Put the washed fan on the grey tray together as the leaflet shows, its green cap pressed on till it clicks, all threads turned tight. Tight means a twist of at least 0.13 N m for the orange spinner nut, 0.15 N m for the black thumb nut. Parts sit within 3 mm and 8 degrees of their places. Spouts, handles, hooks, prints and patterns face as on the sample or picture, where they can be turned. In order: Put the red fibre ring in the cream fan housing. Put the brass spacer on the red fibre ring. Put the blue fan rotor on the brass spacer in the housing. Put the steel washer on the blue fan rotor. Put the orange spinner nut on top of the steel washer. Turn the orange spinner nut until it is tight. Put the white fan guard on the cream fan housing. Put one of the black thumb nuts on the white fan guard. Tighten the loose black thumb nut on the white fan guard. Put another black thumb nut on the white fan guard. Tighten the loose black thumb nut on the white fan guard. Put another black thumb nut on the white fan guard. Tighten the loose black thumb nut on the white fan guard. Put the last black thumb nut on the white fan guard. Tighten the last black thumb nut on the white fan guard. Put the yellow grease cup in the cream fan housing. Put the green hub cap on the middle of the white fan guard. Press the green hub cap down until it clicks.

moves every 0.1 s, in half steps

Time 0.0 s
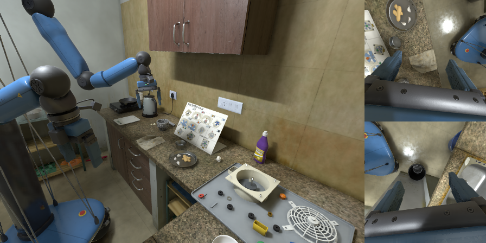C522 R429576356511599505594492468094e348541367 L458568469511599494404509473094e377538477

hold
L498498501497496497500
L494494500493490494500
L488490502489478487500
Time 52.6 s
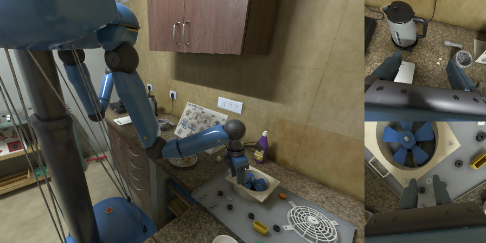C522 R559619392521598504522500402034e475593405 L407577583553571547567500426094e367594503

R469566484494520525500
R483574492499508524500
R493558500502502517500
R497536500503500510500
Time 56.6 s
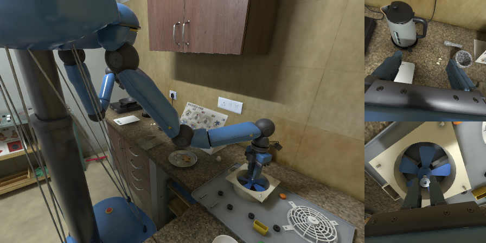C522 R580625403500600500539500408021e502579408 L408577584553571547567500426094e367594503

hold
hold
R498504499
R498508499
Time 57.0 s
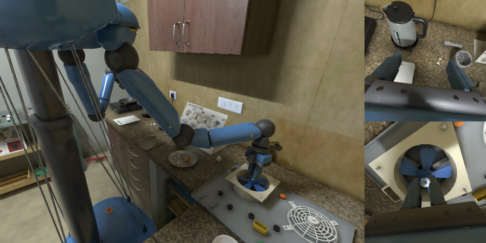C522 R581626403500600500539500408021e502579408 L407577583553571547567500426094e367594503

R498510499
R501510498
R501512498
R500514500
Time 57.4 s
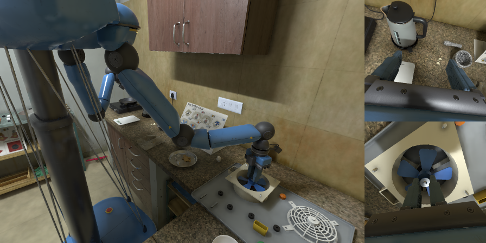C522 R581628403500600500539500408021e502579408 L407577583553571547567500426094e367594503

hold
R500502500
hold
hold
R500500500500500500508
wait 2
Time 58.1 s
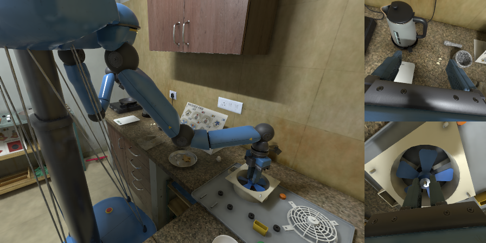C522 R581630403500600500539500408021e502579408 L407577583553571547567500426094e367594503

hold
hold
hold
R500492500
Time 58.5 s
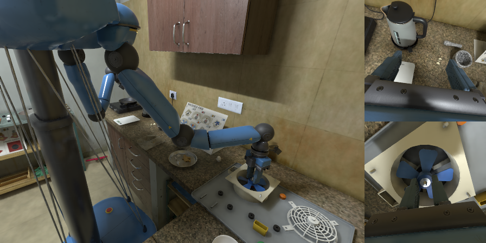C522 R581629403500600500539500408029e502579408 L407577583553571547567500426094e367594503

R500480500
R507472498500488500500
R515470494498472499500
R528468489495452496507
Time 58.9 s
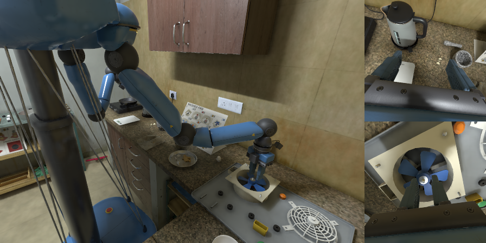C522 R583623402501600499552499415029e503578408 L407577583553571547567500426094e367594503

R542468484492430497500
R552466481490416497500
R553466480490410497500
R553464480488410499500
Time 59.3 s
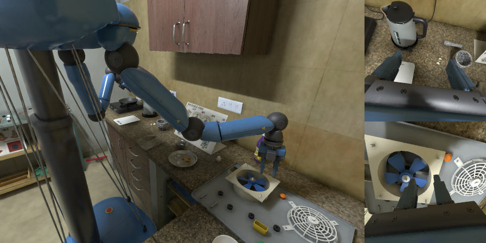C522 R594616398506600494592492463036e511571407 L407577583553571547567500426094e367594503

R553464480486410499500
R553464480484410501500
R553466480485410504500
R552468481485416504500
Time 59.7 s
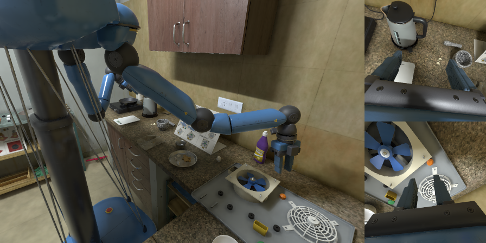C522 R606609393510599488595494530036e520561406 L407577583553571547567500426094e367594503

R545474484485424504500
R534484488488442503500
R520494493492464501500
R510500497496482502500
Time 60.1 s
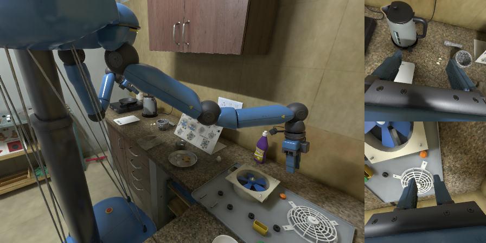C522 R613606391513598484578499563036e525553406 L407577583553571547567500426094e367594502

hold
hold
R498500499
hold
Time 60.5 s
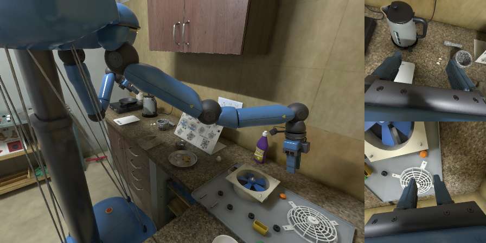C522 R613606391513598484577500564036e525552406 L407577583553571547567500426094e367594503

R500504500 L500502500
R500514500e499516502 L500514500e500514500
R500528500e499534502 L500530500e500532500
R500542500e499544502 L500542500e500542500
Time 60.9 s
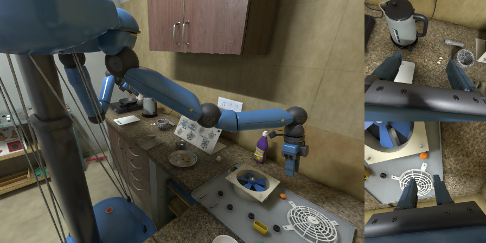C522 R613611391513598484577500564036e525555406 L407582583553571547567500426094e367598502

R500550500e500544500 L500550500e498544493
R500550500e500544500 L500550500e499544492
R500544500e500542500 L498544499e500542497
R500540500e500542500 L498542499e500542500
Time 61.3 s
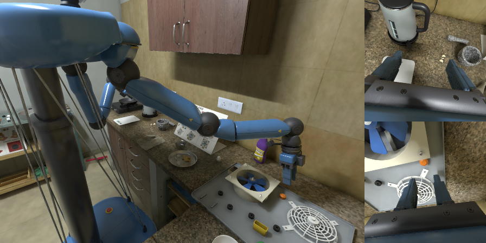C522 R613622391513598484577500564036e525565406 L407592583553571547567500426094e366607501

R500540500e500544500 L500542500e500542500
R500542500e500544500 L500540500e500542500
R500540500e500544500 L500538500e500542503
R500536500e500544500 L500534500e501540506
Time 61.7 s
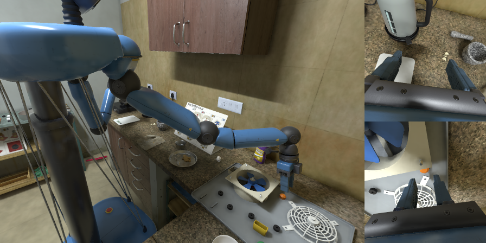C522 R613631391513598484577500564036e525574406 L407602583553571547567500426094e366617501

R500524500e500538500 L500526500e503534510
hold
hold
hold
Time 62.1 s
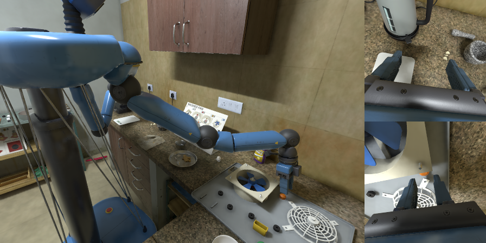C522 R613633391513598484577500564036e525579406 L408604583553571547567500426094e367621503

R498502499
hold
R500502500
R501512498498500499500
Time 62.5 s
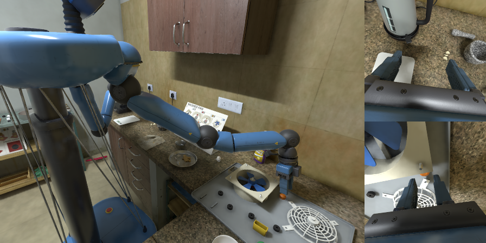C522 R613633391513598484577500564036e525579406 L408604583553571547567500426094e367621503

R500524497
R498530499
R500530500
R500530500
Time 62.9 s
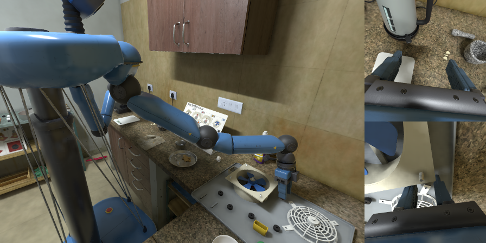C522 R613640391513598484577500564036e525579406 L407604583553571547567500426094e367621503

R500524500
R500512500
hold
hold
R500500500500500500485
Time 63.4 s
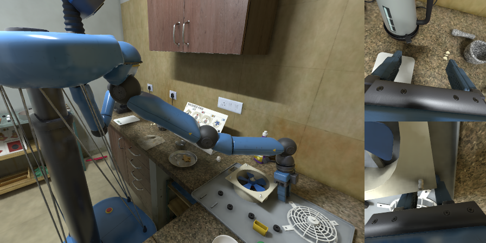C522 R613642391514598484577500564036e525579406 L407604583553571547567500426094e367621503

hold
hold
hold
hold
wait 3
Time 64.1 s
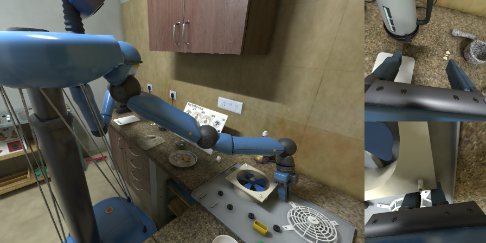C522 R613643391514598484577500564024e525579406 L407604583553571547567500426094e367621503

R500496500 L500496500
R500484500e500486500 L500484500e500486500
R497468500e500468500 L498468499e498468499
R498454499e500458500 L498456499e500456500
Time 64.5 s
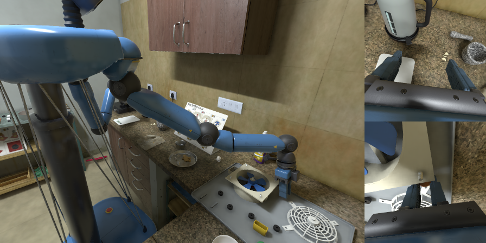C522 R613639391513598484577500564024e525575406 L408600583553571547567500426094e367618503

R498448499e500458500 L498448499e501456508
R500450500e500460500 L500450500e501458508
R499458502e500460500 L500460500e500460503
R500462500e500460500 L500462500e498460499
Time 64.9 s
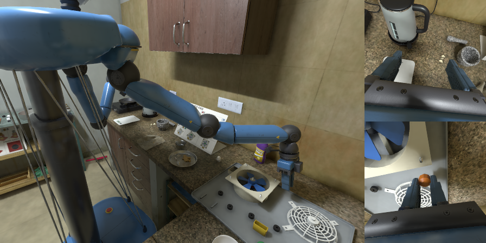C522 R613627391513598484577500564024e525567406 L407589583553571547567500426094e367608504

R500460500e500458500 L500460500e500460500
R498460499e500460500 L500460500e498460499
R500464500e500458500 L500464500e499460494
R500474500e503458500 L498476499e498464489
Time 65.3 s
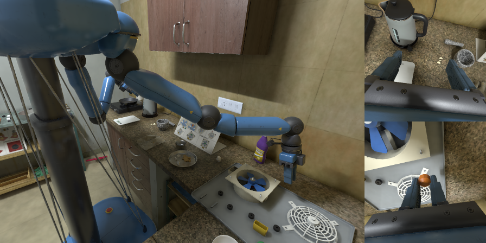C522 R613619391514598484577500564024e525557406 L407580583553571547567500426094e367599504

L498490499
hold
hold
hold
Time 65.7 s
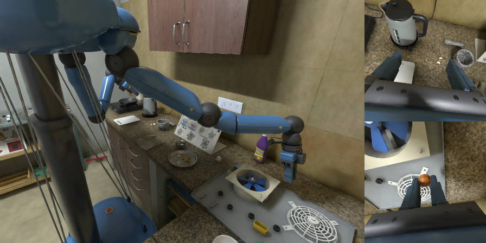C522 R613619391513598484577500564024e525555406 L407580583553571547567500426094e367597502

hold
R498484499
R497472500500498500500 L500498500
R493474502499482504500
